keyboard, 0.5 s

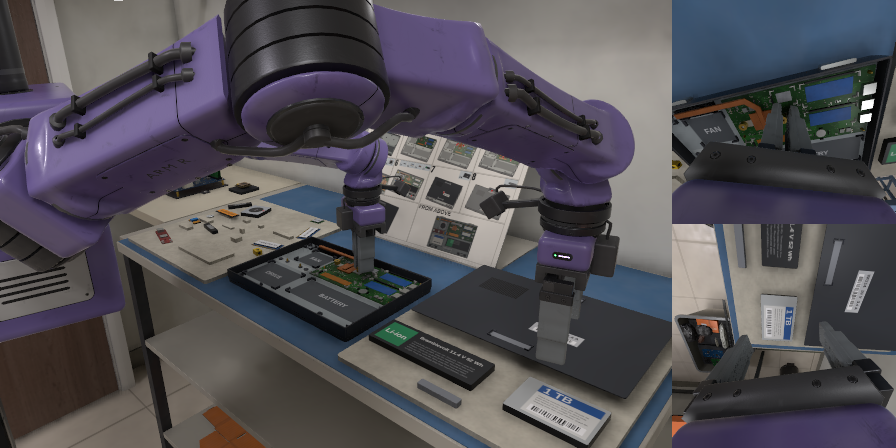R 241 328 517, 0 100 0, 52 0 86, 94. L 34 412 892, -1 100 0, 35 0 -94, 11. Base. Camera 445, -2 35 94, 100 4 0

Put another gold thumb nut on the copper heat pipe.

L> a1 s5 e36 x10
